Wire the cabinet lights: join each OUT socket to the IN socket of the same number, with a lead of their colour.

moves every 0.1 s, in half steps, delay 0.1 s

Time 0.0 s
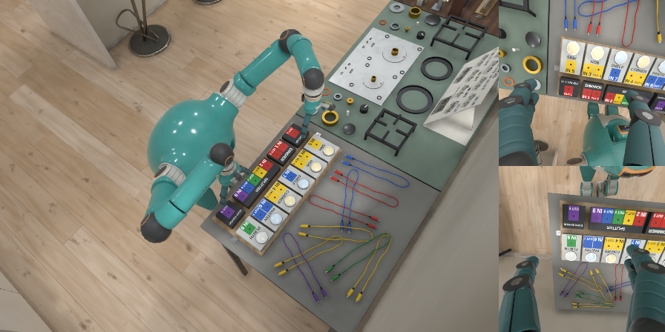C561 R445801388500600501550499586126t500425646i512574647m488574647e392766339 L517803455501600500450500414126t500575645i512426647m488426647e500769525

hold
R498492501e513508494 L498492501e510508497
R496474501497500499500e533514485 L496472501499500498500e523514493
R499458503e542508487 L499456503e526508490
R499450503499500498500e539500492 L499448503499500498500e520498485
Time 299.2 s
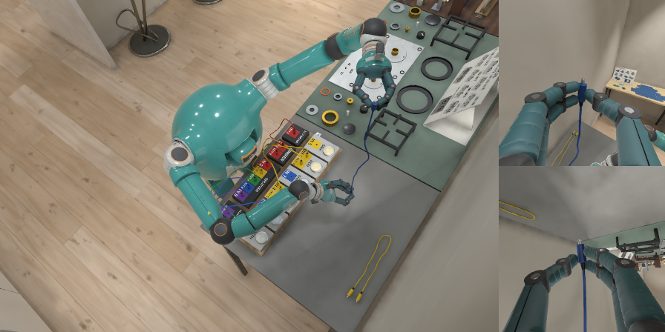C561 R548837395581556518475504597006t500487646i512510647m488510647e434813351 L551704396489509401401500511006t500512644i512489645m488488645e541756501

Ri500489495
Rt500516493
Rt500515493m500488495
R499498498 L500504500503500501500
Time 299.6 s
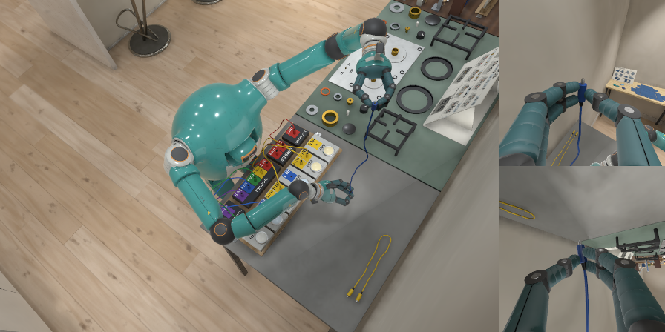C561 R548837395581556518475504597003t500489644i512509646m488510646e434813351 L551704396489509401401500511006t500512644i512489645m488488645e541756501

R494484494497498497500 L499522503504498513500
R483464486492496494500 L498546507507498529500
R471436476484494490500 L498580513514496550500
R462414468479492486500 L495606516521494567500
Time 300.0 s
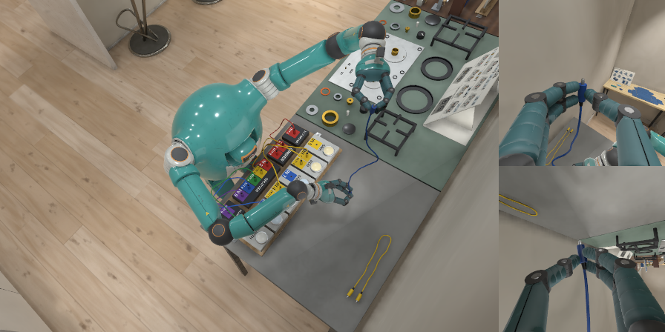C561 R546834393582555518474507596003t500489645i512509646m488510646e432811349 L550710397489511401401489509006t500512644i512489645m488488645e542758504

R456402461474492483500 L490622516524492576500
R454396460474492483500 L487626512523490579500
R455394464474492483500 L483628507525488580500e497522556
R459392465472492484500 L480626504528486581500
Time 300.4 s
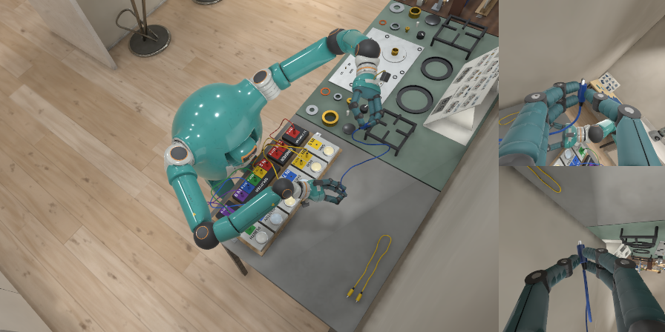C561 R537813385587548513471528591003t500489645i512509646m488510646e421800343 L548735400487520403422438498006t500512644i512489645m488488645e545767518

R462392466472494484500 L475624502528484581500
R463390470472494484500 L472626496527480579500
R466388471470496484500e458442499 L468624491527478579500
R469386474470496484500 L462620487529476579500
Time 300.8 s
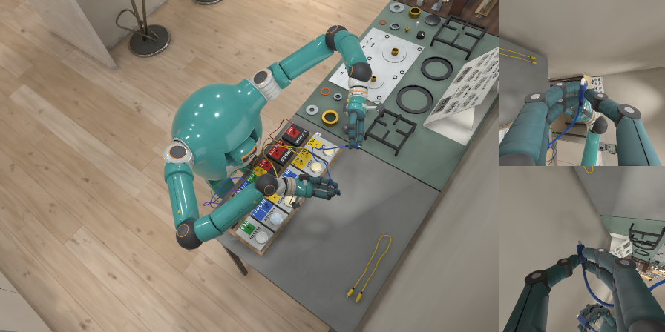C561 R529788377592538508472551581003t500489645i512509646m488510646e410788341 L543764400484530406473407475006t500512644i512489645m488488645e544771526

R471386476470496484500 L459618482531474578500
R474386477470498486500 L455616479531472576500e506496479
R477384480470498486500 L452616473530470574500e506488467
R478384484470498486500 L449610470529470573500e506480452
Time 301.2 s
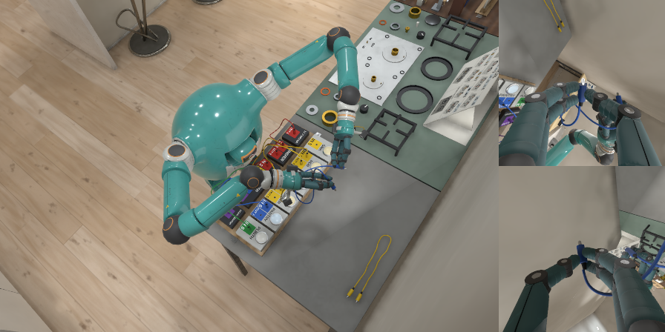C561 R522763372596529503477571567003t500489645i512509646m488510646e403777342 L534790397481540410534417456006t500512644i512489645m488488645e545772525

R483392486471500488500 L450604470528470567500
R486396490473502488500 L450592468526470561500
R489408493475502489500 L452584469524472555500
R489422493481502492500 L459572475523474545500
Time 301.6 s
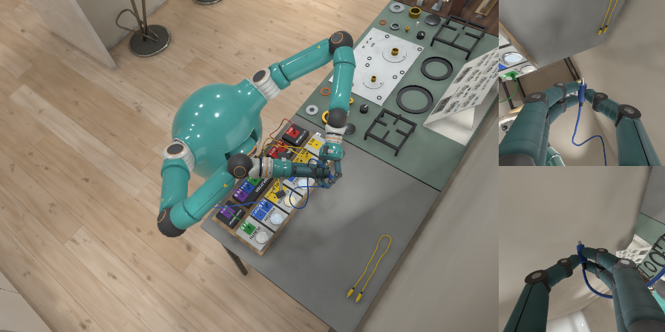C561 R519738369598519498484586549003t500489645i512509646m488510646e403768345 L523813390478547414578456456006t500512644i512489645m488488645e545765512

R492428494483502493500 L466564479521476540500
R492434496483500493500 L474556483518478536500
R497444497486500494500e500474515 L479552486516480531500
R499460498490502495500e502478512 L486538490511486522500
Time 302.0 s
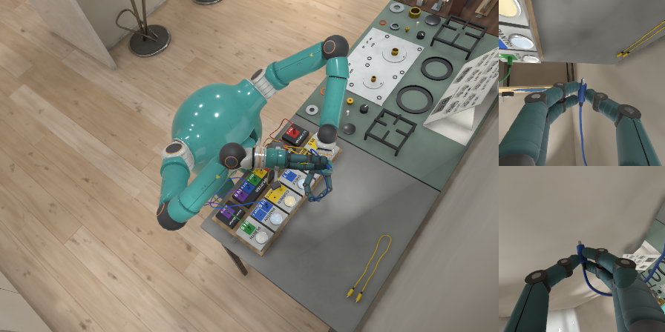C561 R516722367599513495490593536003t500489645i512509646m488510646e405762348 L514828385477552418594489467006t500512644i512489645m488488645e538752492

R497480499 L492516494505492509500
hold
R500500500500500500500
hold
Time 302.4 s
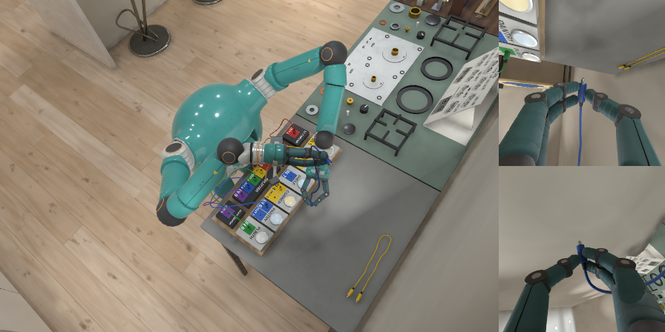C561 R516716367599510494492594532003t500489645i512509646m488510646e405759350 L512833384478554419596500473006t500512644i512489645m488488645e536750485

hold
hold
hold
Lt500492497i500507498m500506498
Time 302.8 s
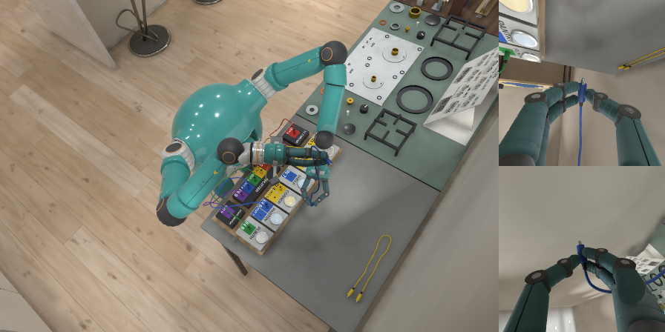C561 R516716367599510494492594532003t500489645i512509646m488510646e405759350 L512833384478554419596500473006t500512644i512489645m488488645e536750485

Lt500499500i500501500m500501500
L500498500t500501500i500499500m500499500
Lt500502500i500498500m500498500
Lt500503500i500496500m500497500
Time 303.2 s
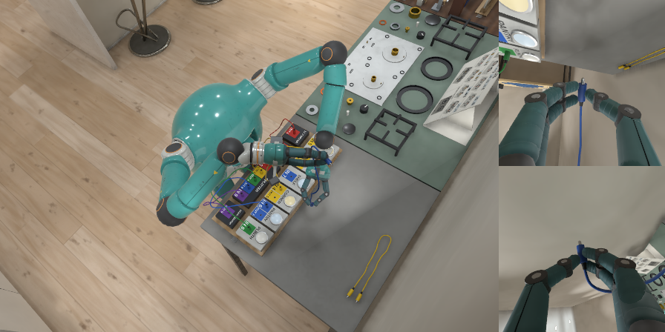C561 R516716367599510494492594532003t500489645i512509646m488510646e405759350 L512833384478554419596499473009t500513645i512488646m488487646e536750486

Lt500511500i500489500m500489500
Lt500511501i500489501m500489501
Lt500509501i500491501m500491501
hold
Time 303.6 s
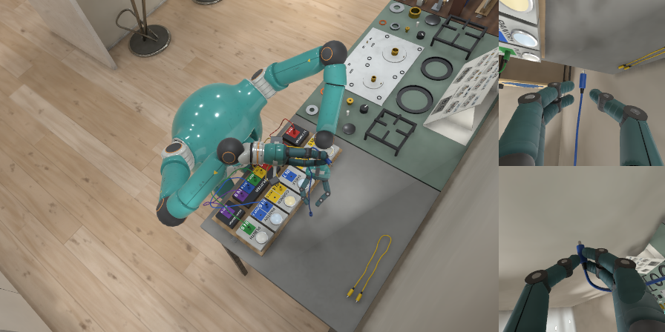C561 R516716367599510494492594532003t500490644i512509646m488510646e405759350 L512833384478554419596499473026t500522645i512479646m488479646e536750486

hold
Lt500501500
Lt500501500m500499500
Ri500490496m500487494 L501506504e513516508
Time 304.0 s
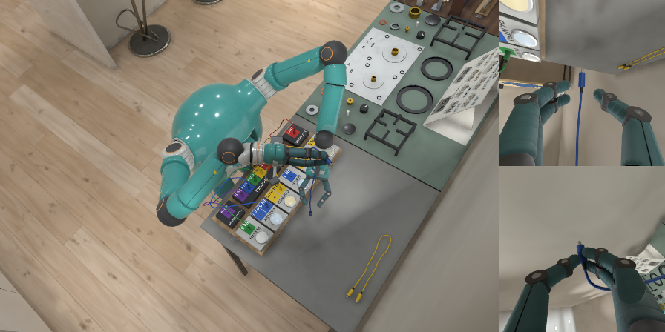C561 R516716367599510494492594532003t500490644i512509646m488510646e405759350 L512833384478554419596499473035t500526645i512475647m488475647e536750486

L502518514e519522513
L505526522e517520514
L507528523
L506526519
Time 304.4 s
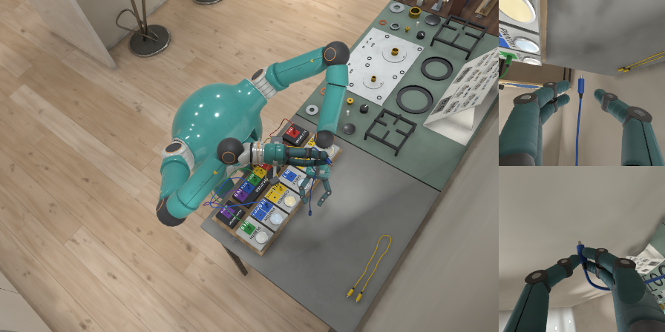C561 R516716367599510494492594532003t500490644i512508646m488510646e405759350 L513836386478554419596500473035t500527645i512475647m488474647e538754488

L504512511
hold
hold
R500502500
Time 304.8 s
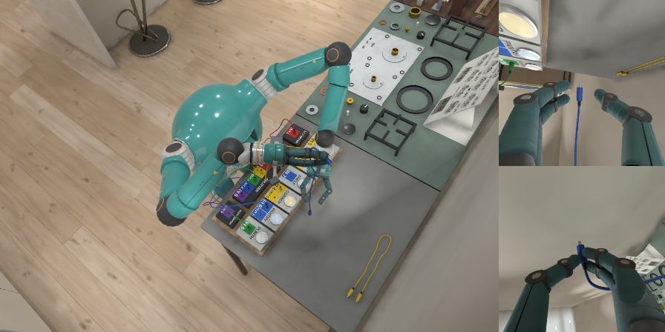C561 R516716367599510494492594532003t500490644i512508646m488510646e405759350 L514839389478554419596499473035t500527645i512475647m488474647e540756489

hold
hold
hold
hold
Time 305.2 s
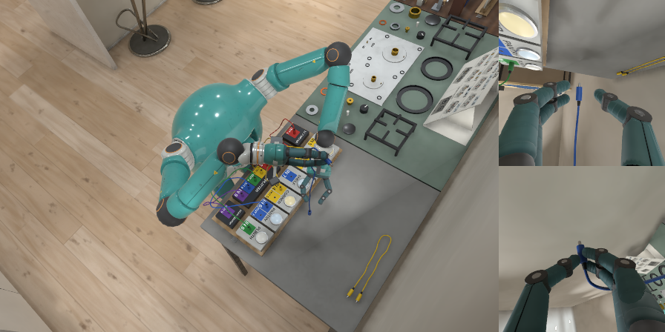C561 R516716367599510494492594532003t500490644i512508646m488510646e405759350 L514839389478554419596500473035t500527645i512475647m488474647e540756489

hold
L491496478503500501500t500498500i500502500m500502500
L482492455505500503500t500495500i500505500m500505500
L479494448m500505500
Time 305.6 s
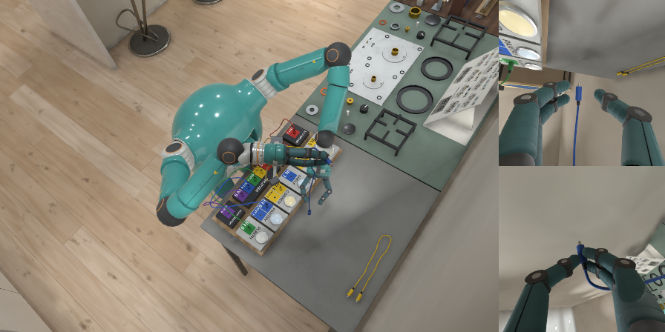C561 R516716367599510494492594532003t500490644i512508646m488510646e405759350 L513839387478555419596500473035t500526645i512475647m488474647e539755487

L482498451503500501500t500496499i500504499m500504499
L490500470t500499500i500501500m500502500
hold
hold
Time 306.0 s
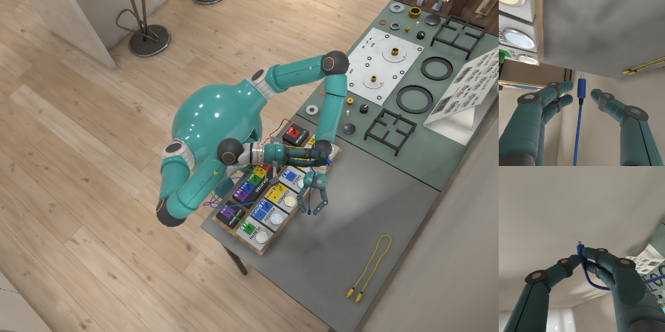C561 R516716367599510494492594532003t500490644i512508646m488510646e405759350 L509838377477556421596502473025t500522645i512480646m488479646e537755478

hold
hold
L501498504502500499500t500496500i500505500m500504500
L502498506503500497500t500495500m500505500
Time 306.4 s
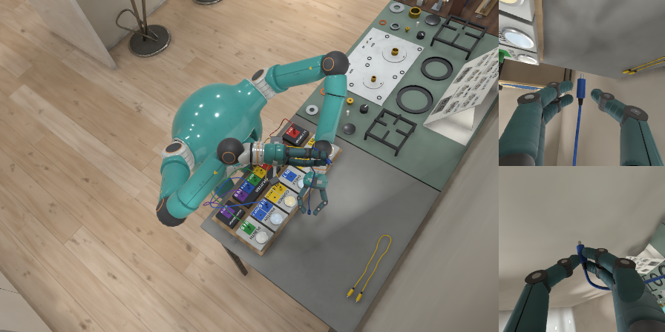C561 R516716367599510494492594532003t500490644i512508646m488510646e405759350 L509838378477557421596502473024t500521645i512480647m488480647e536754478

Lt500495500i500506500m500505500
Lt500495500i500506500m500505500
L500500500t500495500i500506500m500505500
Lt500495500i500506500m500505500
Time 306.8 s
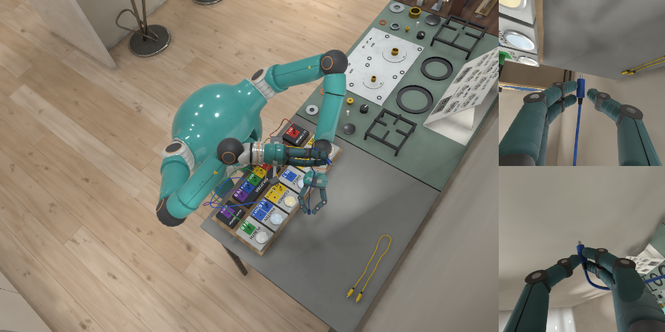C561 R516716367599510494492594532003t500490644i512508646m488510646e405759350 L510838378478558421596501473012t500515645i512486647m488486647e536753478

Lt500495500i500506500m500506500
Lt500499500i500502500m500501500
Lt500494497i500505497m500505497
Lt500487494i500509495m500510495
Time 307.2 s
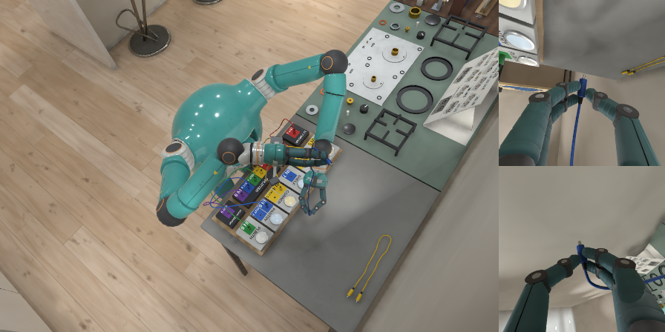C561 R516716367599510494492594532003t500490644i512508646m488510646e405759350 L510838378478558421596501473007t500513646i512490647m488488648e536753478

Lt500483492i500512494m500514494
hold
Lm500514494
hold
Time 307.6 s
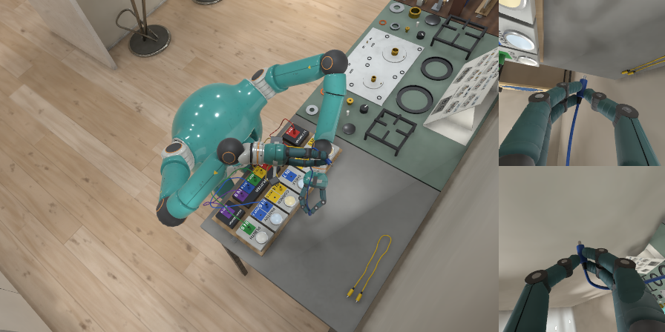C561 R516716367599510494492594532003t500490644i512508646m488510646e405759350 L510838378478558421596501473003t500510645i512492646m488489647e536753478

Li500512495
R498502501
R489516499503496503500 L500500506500502500500
R474538498511490507500 L497500511503506501500
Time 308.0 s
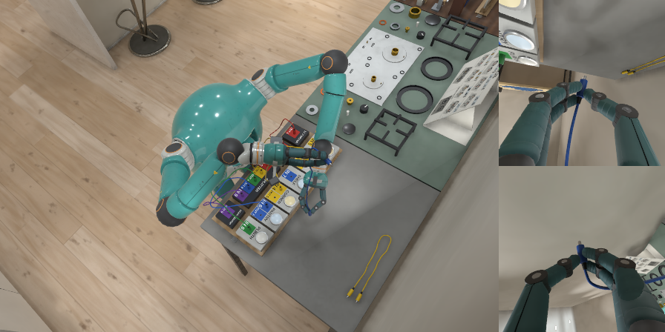C561 R516717367599511494492594532003t500490644i512508646m488510646e405759350 L510838378478558421596501473003t500510645i512492646m488489647e536753478

R455568496519486515500 L495498518504508501500
R440592496524480522500 L494496527504510501500
R432602497526478523500 L490496535504514501500
R432604498527478525500i500491497m500486494 L490496541506518500500
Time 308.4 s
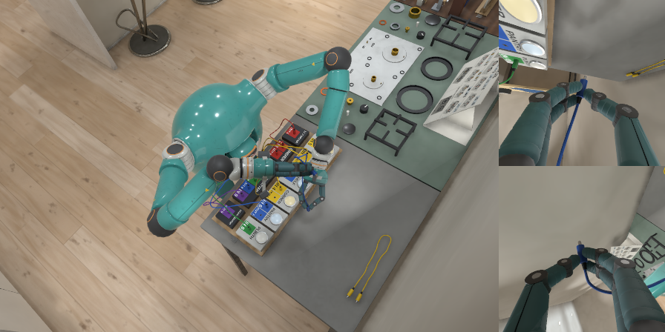C561 R503736366596524511474585546003t500490644i512509646m488510646e391771343 L508837384471560426594502465003t500510645i512492646m488489647e541758487

R435604500527480527500e431548488 L490494547506520500500
R437604499528480529500e433544494 L490492549507520502500
R435608502526480529500 L489494550507520502500
R439610505525480532500 L487494550507522502500
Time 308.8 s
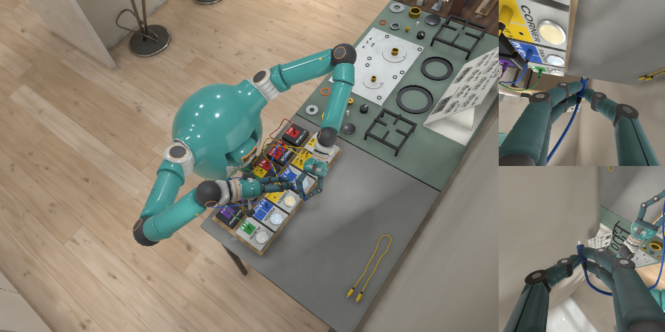C561 R489760366587539531451567556002t500490644i512508646m488510646e377781340 L505836395460564434588505452003t500510645i512492646m488489647e547768500

R440610511525482532500 L487490550505522503500
R445616513525482534500e455534504 L487494552505522503500
R449616518524484536500e466526505 L487494552507522502500
R452614521522484537500e476522503 L487494552507524502500
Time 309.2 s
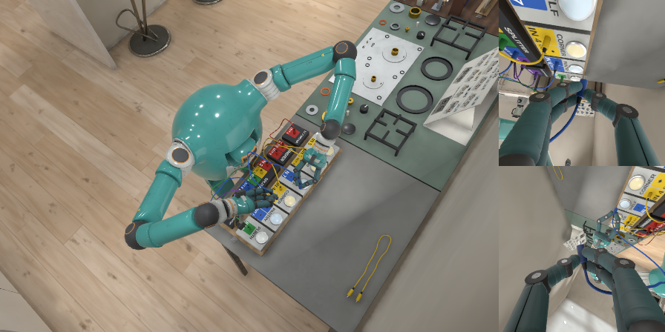C561 R477781369573549547432545558002t500490644i512508646m488510646e369787341 L503834406451565443580508440003t500510645i512492646m488489647e549773507

R459616523520486536500 L487498552506522505500
R462612527518486536500e496542495 L489494550504522505500
R462616531518486538500 L487498546506522505500
R464618530517486539500 L489504543506524505500
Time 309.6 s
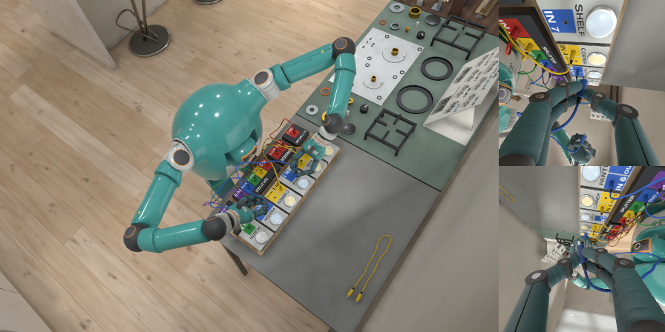C561 R468807375552558562418515554002t500490644i512508646m488510646e365794341 L500834417440566455568513428003t500510645i512492646m488489647e549775515

R469612527514488538500 L489512537505524503500
R478604524511490534500e523536493 L491520530505522503500
R486586517506494519500e511528496 L489530525503512503500
R493570513e500524500 L490542522501504502500
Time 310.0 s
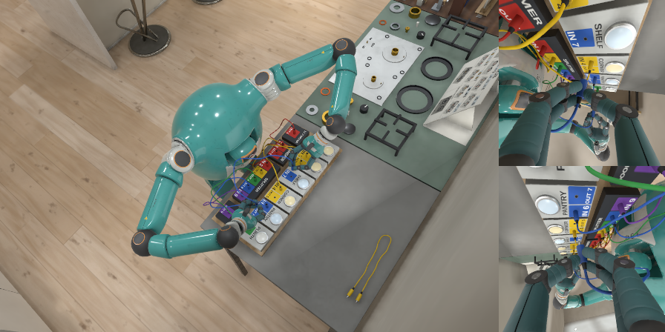C561 R461831381531562572413488547002t500490644i512508646m488510646e368803339 L497837425432566467555517418003t500510645i512492646m488489647e549777516

R497562509499500503500e498524501 L490548516
R501558508e501522502 L493550504
R502558506 L495550497
R503552503 L497544497
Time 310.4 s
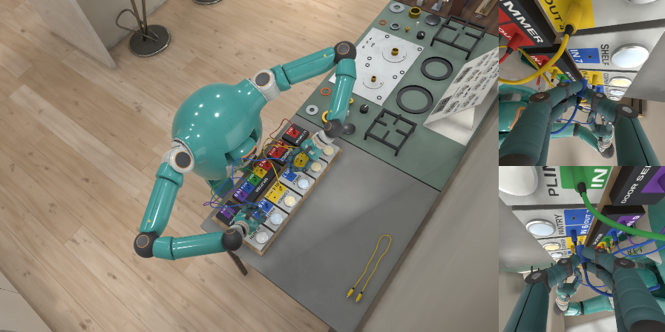C561 R461845383529563572413487547002t500490644i512508646m488510646e368809339 L495847428432566468555517418003t500510645i512492646m488489647e550781515

R503534501 L497528499
R501510502
hold
hold
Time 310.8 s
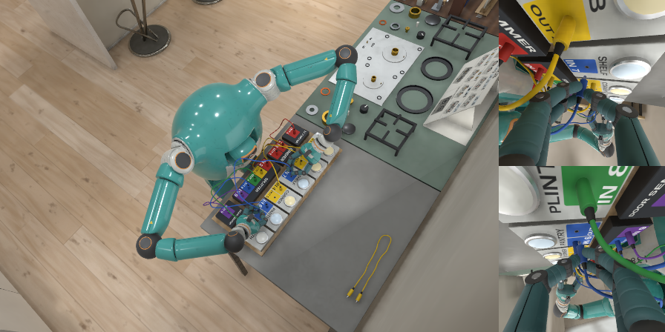C561 R461851384529563572413487547002t500490644i512508646m488510646e368812340 L495852427432566468555517418003t500510645i512492646m488489647e551783513

hold
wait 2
R502510493492498507500 L504510501506502498500
R503518489486496515500 L507520502511504494500
R505518494491496511500 L504518499
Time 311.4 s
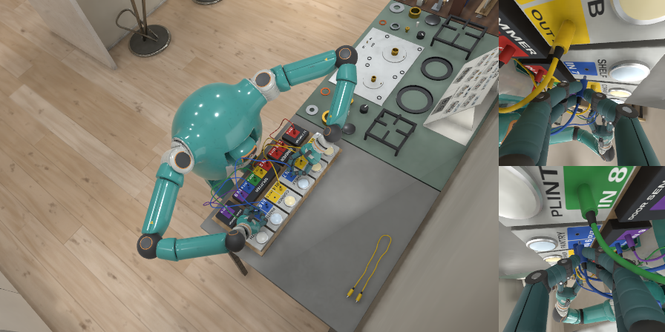C561 R461853383526567570413485547002t500490644i512508646m488510646e369812339 L495854428432567471554519418003t500510645i512492646m488489647e551783512

R503512503 L499512496
R501508504 L496510499502500499500
R501508502 L496508499
R500508500 L499508498
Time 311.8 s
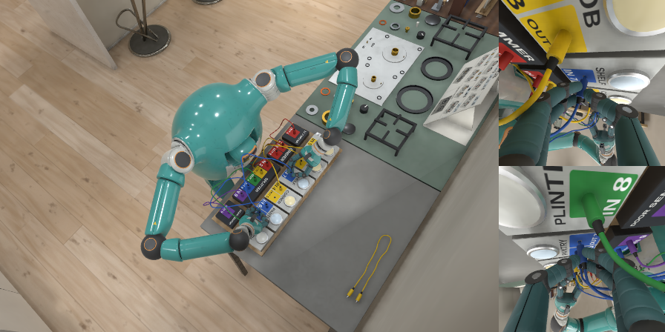C561 R462855383523569568413484546002t500490644i512508646m488510646e373813339 L495856427433569473554520418003t500510645i512492646m488489647e552784509

R500508500 L500510500
hold
hold
hold
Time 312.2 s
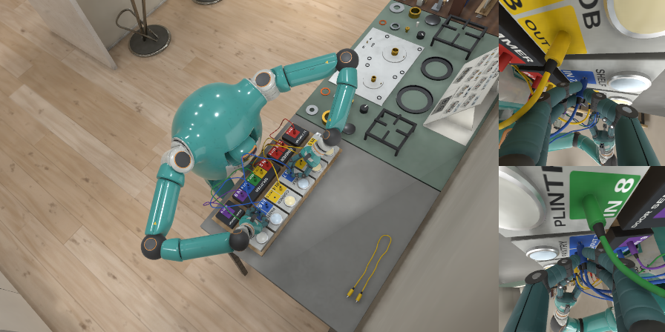C561 R462856383523569568413484546002t500490644i512508646m488510646e373813339 L495857427433569473554520418002t500510644i512492646m488489647e552784509

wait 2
R500512500 L500512500
R500518500 L499518498
R502520499 L499522498
R502522499 L500524500
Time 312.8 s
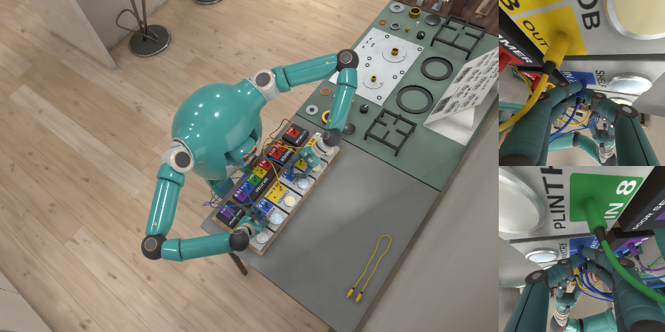C561 R462857383523569568413484546002t500490644i512508646m488510646e373814339 L495858427433569473554520418002t500510644i512492646m488489647e552785508

Rt500515493i500488494m500487495 L500518500
R500516500
hold
hold
hold
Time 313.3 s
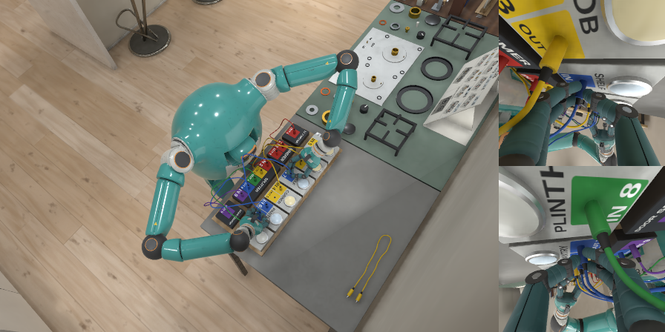C561 R462858383524569569413484546002t500490644i512509646m488510646e373815339 L495859427433569473554520418002t500509644i512492646m488488647e552785508

R499504498e499492498 L500506500
R499496496 L503498501
R499496496 L503496501
hold
